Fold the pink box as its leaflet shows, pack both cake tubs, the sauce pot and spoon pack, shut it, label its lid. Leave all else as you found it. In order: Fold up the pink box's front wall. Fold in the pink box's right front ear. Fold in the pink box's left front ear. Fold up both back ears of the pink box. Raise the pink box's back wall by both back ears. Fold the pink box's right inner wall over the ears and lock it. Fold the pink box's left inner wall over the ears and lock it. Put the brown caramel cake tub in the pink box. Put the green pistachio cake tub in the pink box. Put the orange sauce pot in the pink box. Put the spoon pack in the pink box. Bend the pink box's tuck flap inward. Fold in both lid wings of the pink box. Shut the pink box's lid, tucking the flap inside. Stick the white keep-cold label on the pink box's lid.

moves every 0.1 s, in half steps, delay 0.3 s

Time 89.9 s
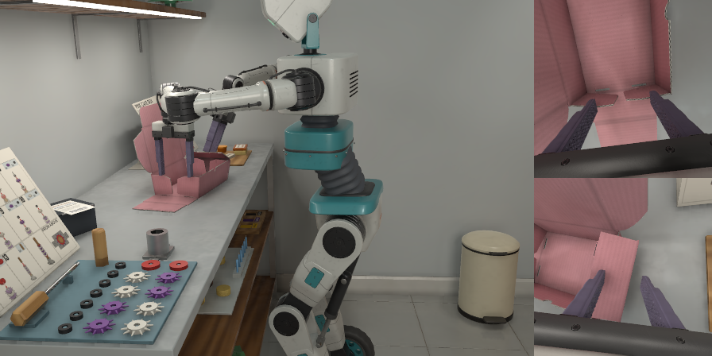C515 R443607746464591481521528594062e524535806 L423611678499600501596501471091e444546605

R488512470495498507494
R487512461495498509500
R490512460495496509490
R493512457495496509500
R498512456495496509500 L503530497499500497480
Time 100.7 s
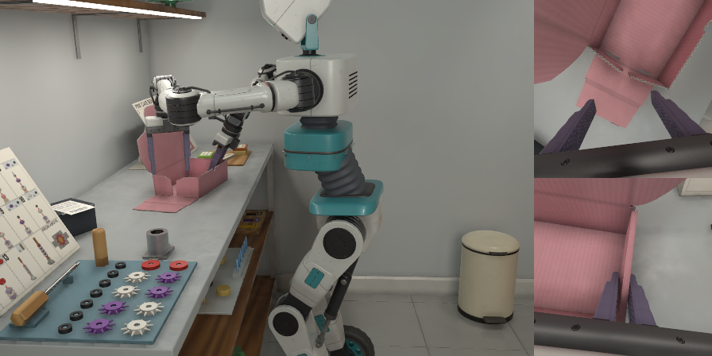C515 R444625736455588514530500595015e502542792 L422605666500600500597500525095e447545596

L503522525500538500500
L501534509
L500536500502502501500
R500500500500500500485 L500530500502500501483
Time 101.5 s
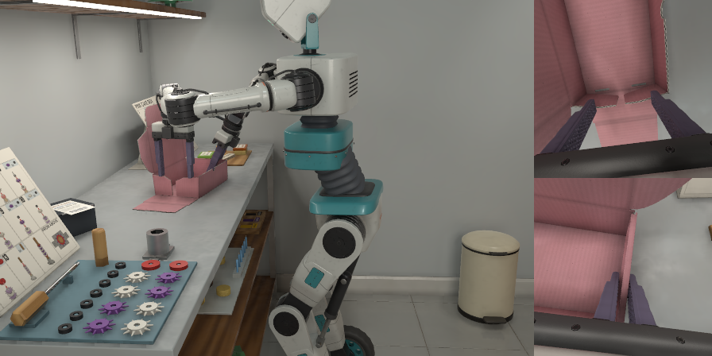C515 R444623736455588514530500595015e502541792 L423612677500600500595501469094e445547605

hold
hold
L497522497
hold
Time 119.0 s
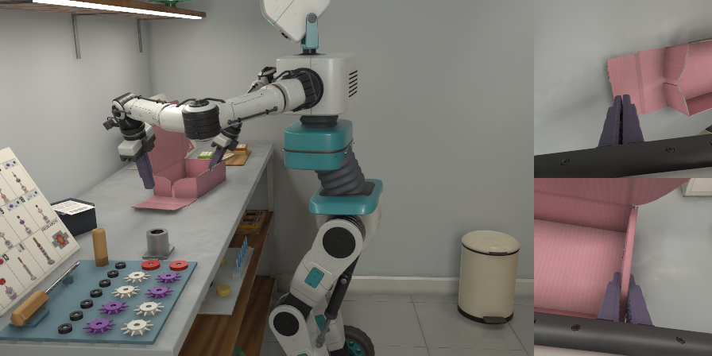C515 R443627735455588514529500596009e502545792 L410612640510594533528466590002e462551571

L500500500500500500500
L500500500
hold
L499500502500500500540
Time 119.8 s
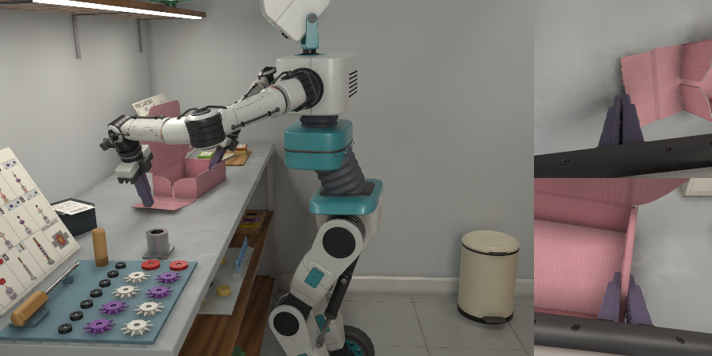C515 R443627735455588514529500596009e502545792 L409623638512592537527461588002e463555570

hold
hold
hold
L500500500500500500506
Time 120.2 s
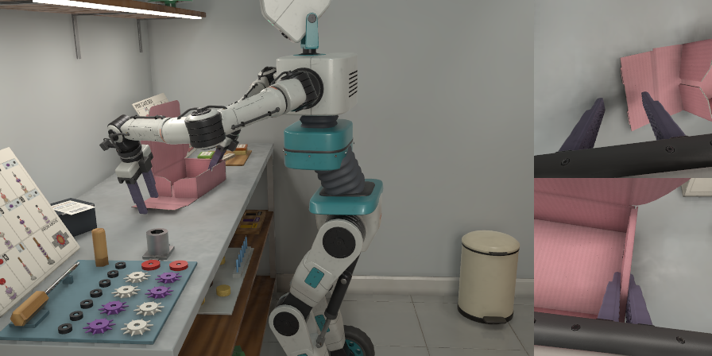C515 R443627735455588514529500596009e502545792 L409623638511592537527461588064e463555570

hold
L500502504
L504506519493500502500
L509512531485500505500
L513514539483500506500
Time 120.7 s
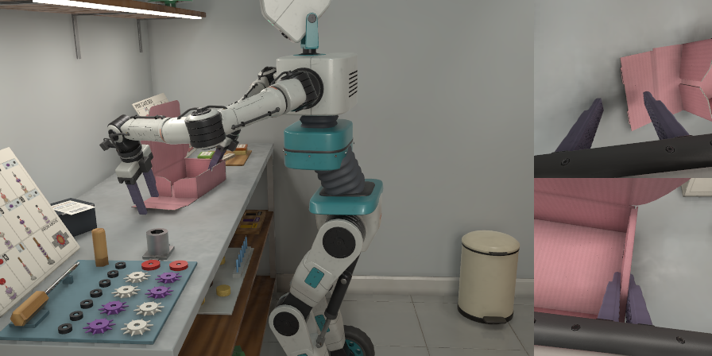C515 R443627735455588514529500596009e502545792 L409623638511592537527461588070e463555570

L511514537483500504500
L508508529490500503500
L506504524
L505502519
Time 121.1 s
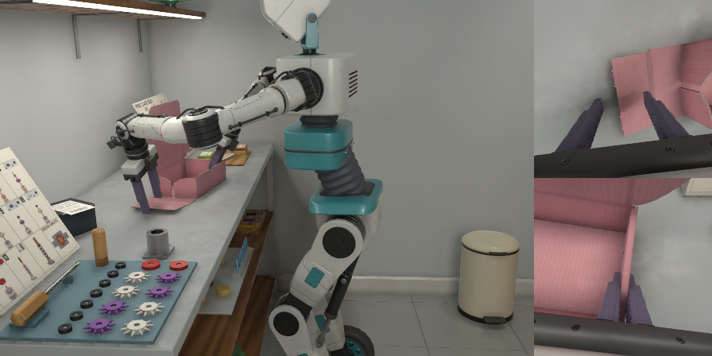C515 R443627735455588514529500596009e502545792 L411625644509595529528470591070e460556574

L507500520
L505486515
L505472515e495486502
L507464522e492480505
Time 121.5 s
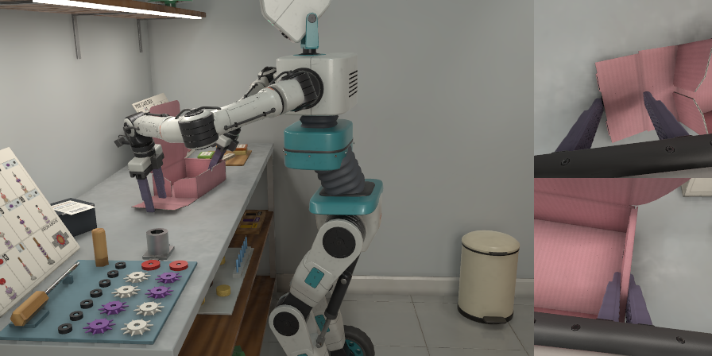C515 R443627735455588514529500596009e502545792 L412626649508597525529474592070e458557577

L509462527501500498495e489486511
L511464532500500500500
L512470535500502500485
L511476537497502501500
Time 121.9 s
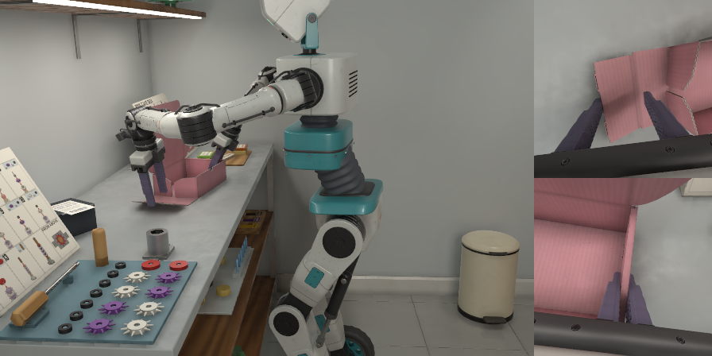C515 R443627736455588514530500596009e502544792 L413621651507597524528475593071e457554578

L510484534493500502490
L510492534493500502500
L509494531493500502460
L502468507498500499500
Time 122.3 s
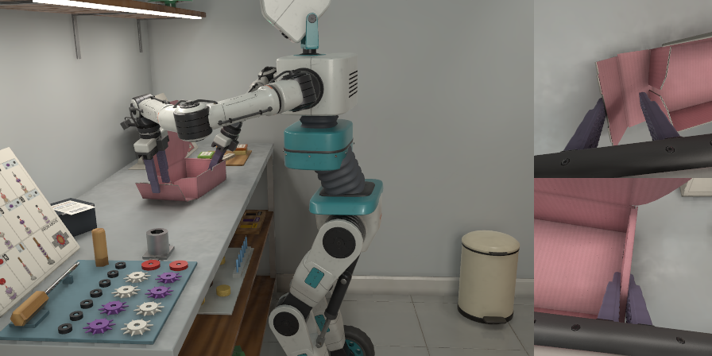C515 R443627736455588514530500596009e502545792 L415614658506597522529477593056e454552582

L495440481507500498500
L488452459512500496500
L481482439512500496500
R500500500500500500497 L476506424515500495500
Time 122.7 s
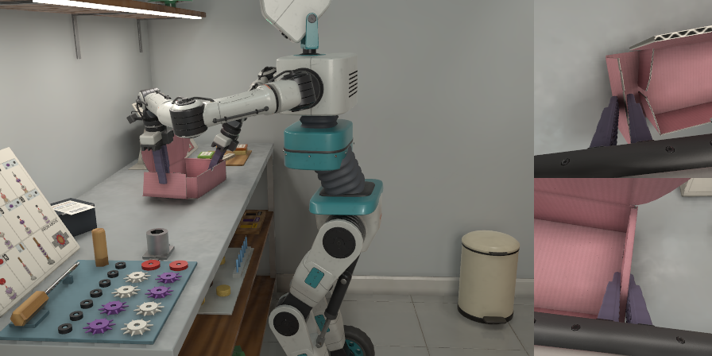C515 R443627736455588514530500595009e502545792 L417610663505598516529483594010e451551587

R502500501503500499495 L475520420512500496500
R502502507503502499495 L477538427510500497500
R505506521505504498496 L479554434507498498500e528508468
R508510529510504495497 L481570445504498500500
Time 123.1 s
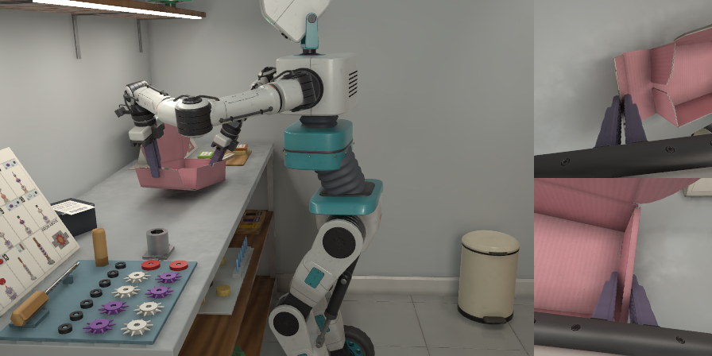C515 R443627734455588512529502596021e502545792 L413605651508596527528472592008e457550577

R505506519508504497495 L486578460503498499500
R499500502504502500495 L496552488
R500500500503500499500 L499518497499500502500
R500500500500500500497
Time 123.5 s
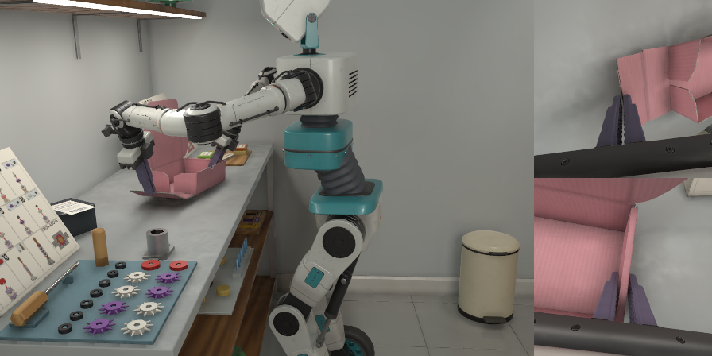C515 R443627735454588512529502596016e503545792 L410616639511592537527462588004e463553570

R500500500500500500496
L500500500500500500500
R500500500500500500497
hold
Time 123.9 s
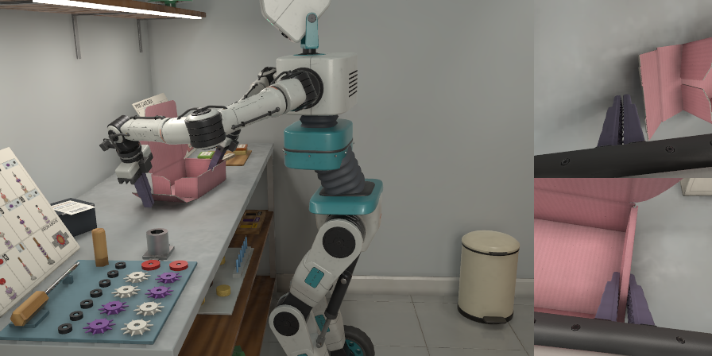C515 R443627735455588514530500595013e502545792 L409623638511592538527460588003e463555570

L501500498498500499500
R500500500500500500504
hold
hold
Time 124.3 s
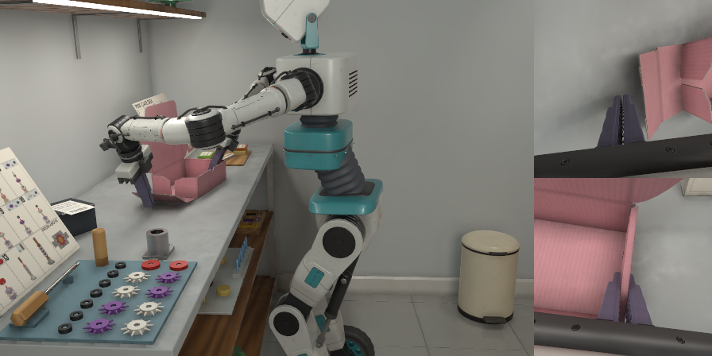C515 R443627735455588514530500595009e502545792 L409623638511592538527460588003e463555570

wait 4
L507500526
L513498550500500500508
L517490556501500503500
L515480549502500507534
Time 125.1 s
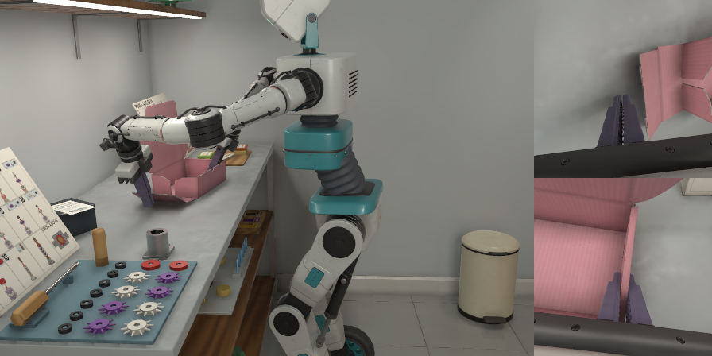C515 R443627735455588514530500596009e502545792 L409623638512592537527461588003e463555570

L512468541502500511500
L510456536502500516525
L510454536501500520500
L513460548503500520506
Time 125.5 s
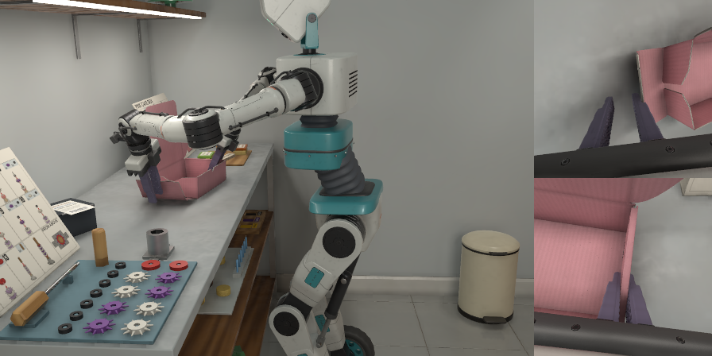C515 R443627735455588514530500595009e502545792 L413620650508592538529462588037e461556572

L515472555503500520500
L517482560501502520500
L515486555499500519500
L515492551498498516500e484496519
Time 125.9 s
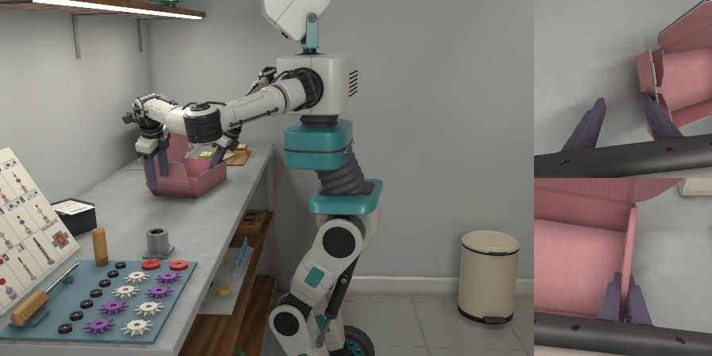C515 R443627736455588514530500595009e502545792 L415610657495593537532466588062e462553571

L509498531498500510500
hold
L500502500
hold
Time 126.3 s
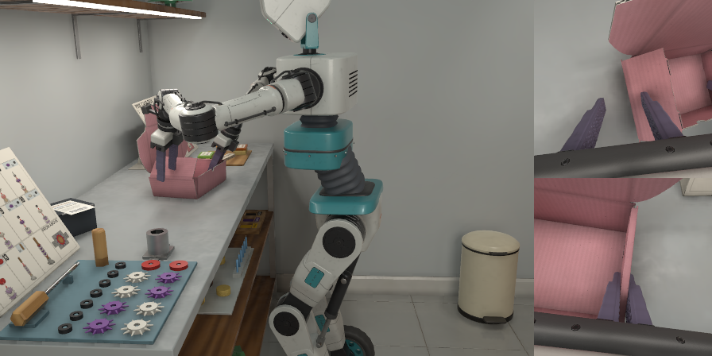C515 R443627735455588514529500596009e502545792 L418607669482592536536472589062e459553575

R500500500500500500490 L501502503502500501497
L505506515506500502500
L508510529507502503494
L512510535509504505500
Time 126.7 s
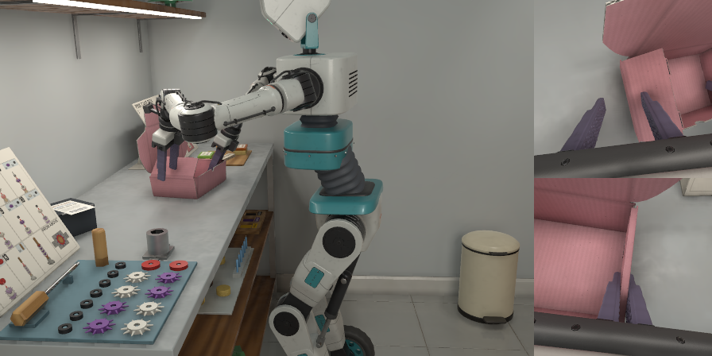C515 R443627735455588514530500596009e502545792 L418607669482591536537472589062e458552576

L516510536509504505500
L524512537509504504493
L529512537507502505491
L525522525486494514500
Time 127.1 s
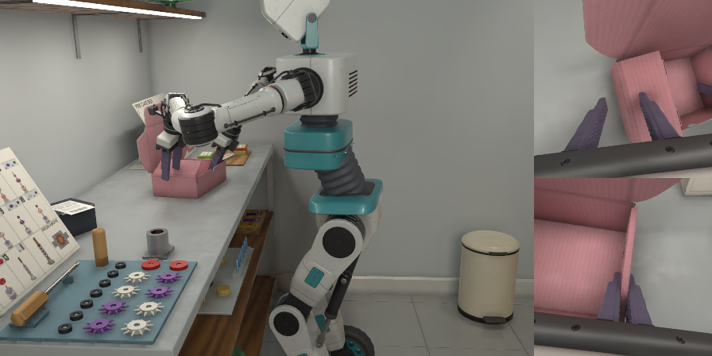C515 R443627735455588514529500596009e502545792 L420609676479588542539468586055e458555576

L514530508465484523492
L505536498463480524500
L508544497469482520491
L504548491479488511500
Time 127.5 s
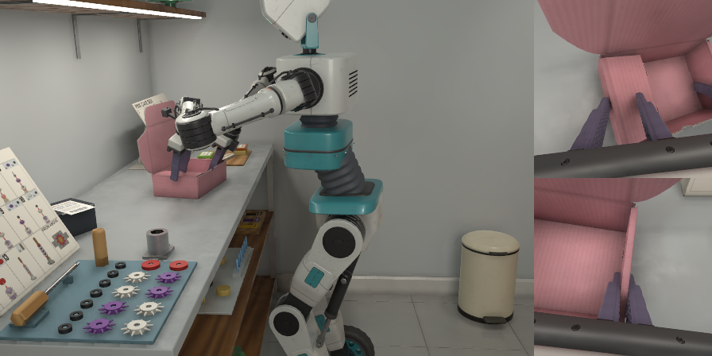C515 R443627735455588514529500596009e502545792 L424612681470588537539476589040e456558580

R497500497498500499517 L505554491490496503489e498516521
R497496497 L501540492
R495492496 L501526492500502496490
R496492500 L500522489498502495490
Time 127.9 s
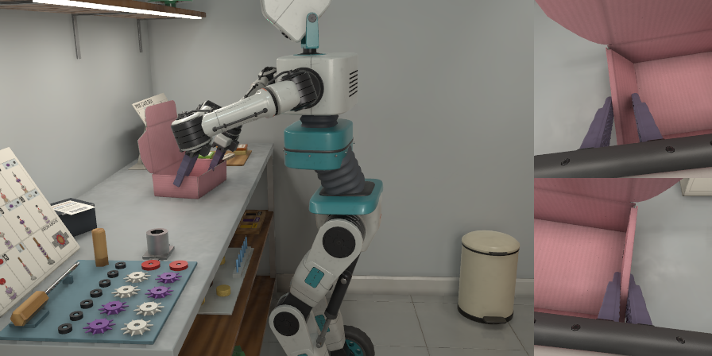C515 R443627736455588514529500596009e502545792 L425619679454588514529500596024e450561595

R499486502 L499522487495502496490
R519452495 L498522484495500496490
R538416485 L498520482493500495490
R537408476499500497500e503446503
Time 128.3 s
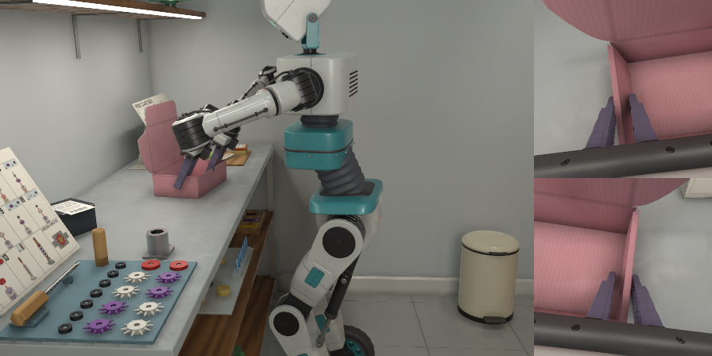C515 R443625735455588513529500596026e502544792 L425620679453587516529498596022e451561593

R524420466495498492486 L498520484
R486452441484496481500
R449480416475496471480
R430492404471494469500
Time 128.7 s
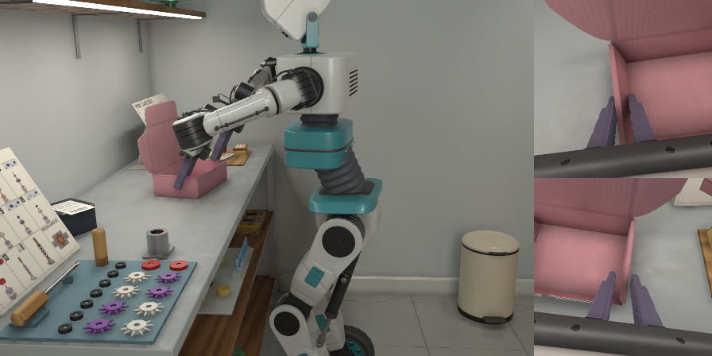C515 R450608731456589512529501596026e504536793 L425620678454587517530497595020e452561592

R429494402472494472475
R427498405474496479500
R425504406473496485500e454524426
R423510406476498491500e461524423
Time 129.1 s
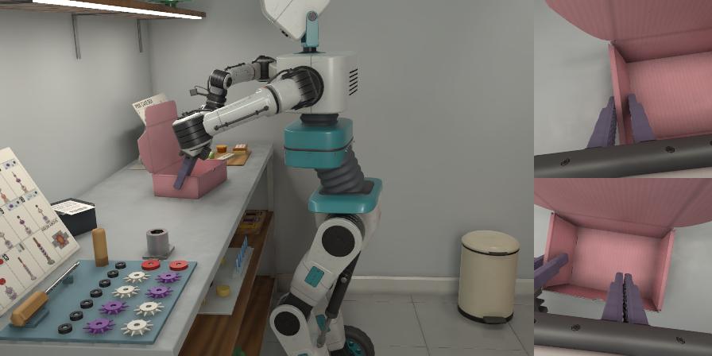C515 R440603713475597493527513595000e495534784 L425620678454587517530497595020e452560592

R424512408478498496500e465526418
R437522420484498498500
R454530437490500498500
R475524465
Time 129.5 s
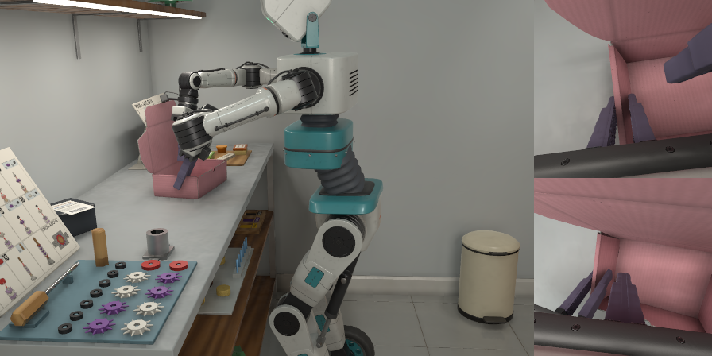C515 R424603692487596474527528592000e484539766 L425620678455587517530497595020e452561592

hold
R495504502499500502500
hold
hold
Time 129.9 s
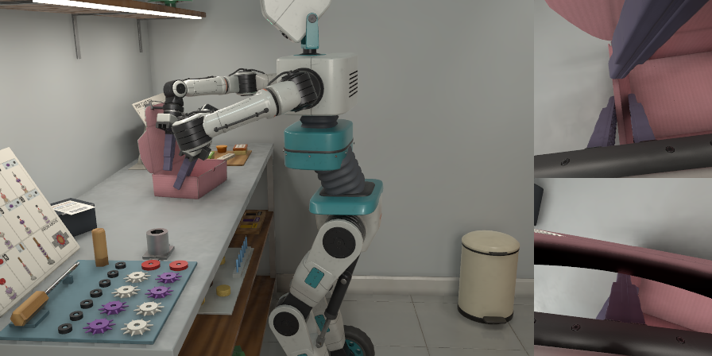C515 R416607680489594468527534590000e480544751 L425620678455587517530497595020e451561592

L501510496492500499510
L506502502492500499511
L507500505
hold
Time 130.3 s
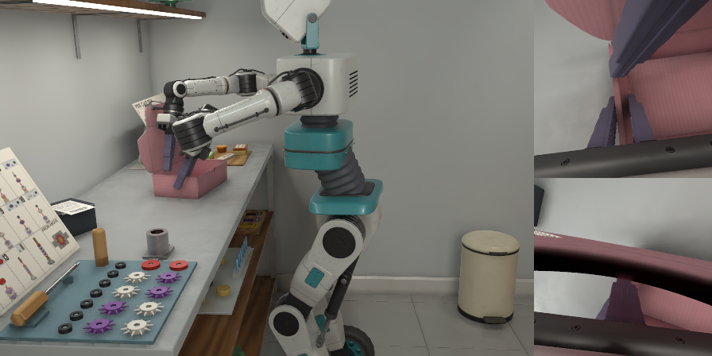C515 R416607681489594467527534590000e480545752 L425620678455588517530497595020e451561592

L498500499
hold
L498508499
L500516500
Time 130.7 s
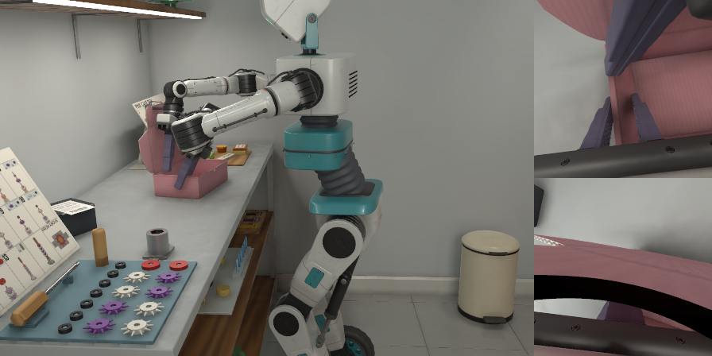C515 R415608681489594468527534590000e480545752 L426620679455588514530499596031e451561594

L501520503
L501518503500500500490
L499512497
L497506492500500500490
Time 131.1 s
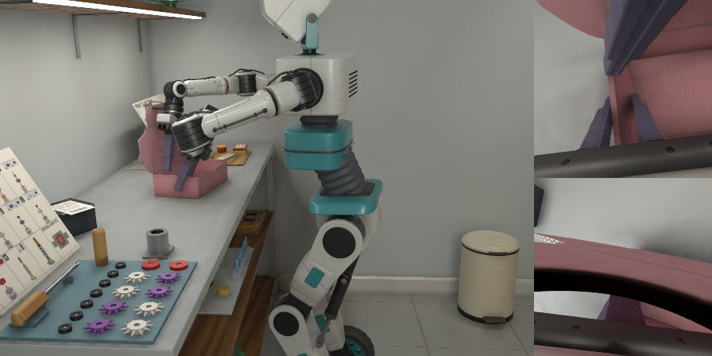C515 R415608681488594468527534590000e480545752 L425622679455588514530500595031e451562595

L497502492
L497500492
L497500490497500501490
L497500490497500501490
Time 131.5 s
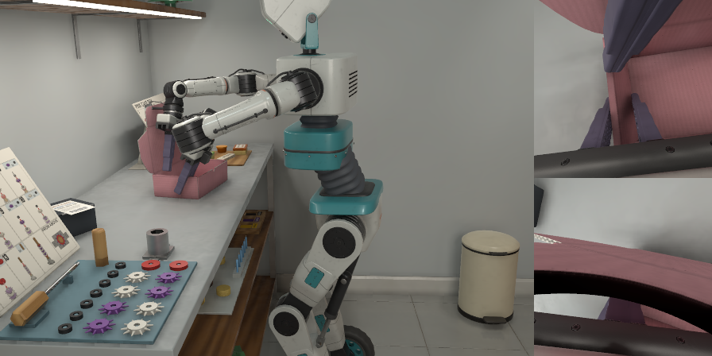C515 R415608681489594468527534590000e480545752 L425624678455588514530500595026e451563594

L498500495498498499490
L499502497498500499490
L500502500497500501492
L500502500497500501493
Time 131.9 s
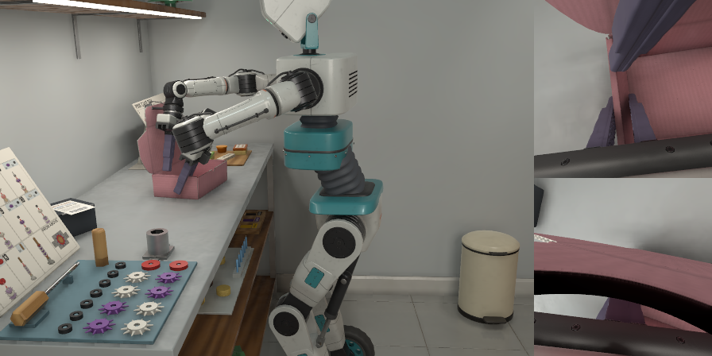C515 R415608681489594468527534590000e480545752 L425624677455588515530499596018e452563592

L500502500497500501495
L499502502498500499495
L499502502500500500500
R500504500 L500502500500500500497
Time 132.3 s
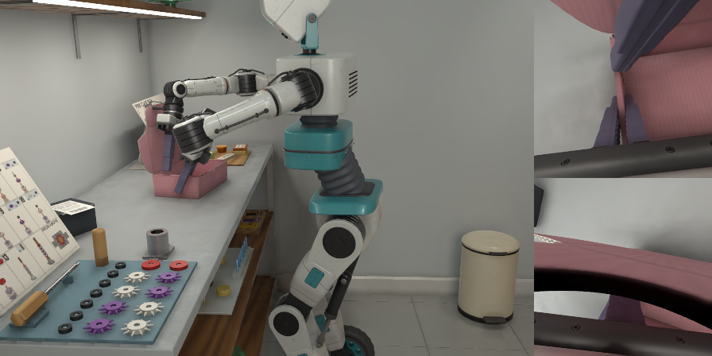C515 R415608681489594468527534590000e480545752 L425624677455588514529500596009e452563592

R502518501
R502532501 L500502500
R502536501 L500504500
R499540502 L500508500500500500504
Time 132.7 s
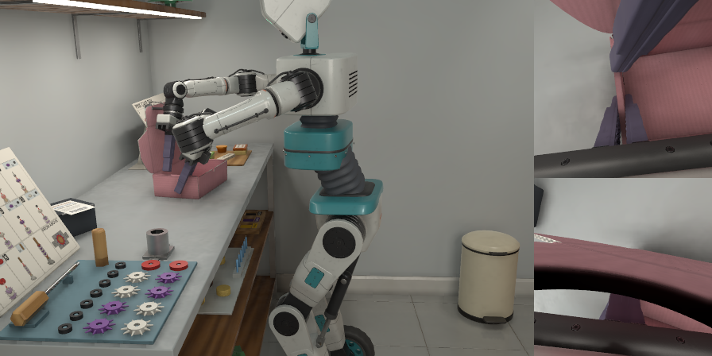C515 R415608681488594468527534590000e480545752 L425624677455588514529500596009e452563592

R501542503 L500514500
L500520500500500500504
L500526500
L500530500
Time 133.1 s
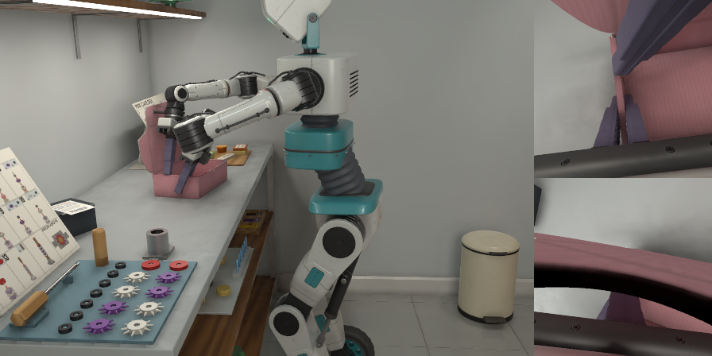C515 R416611681488593466526536589000e480547753 L425624677455588514529500596010e452563592

L500532500
hold
hold
hold
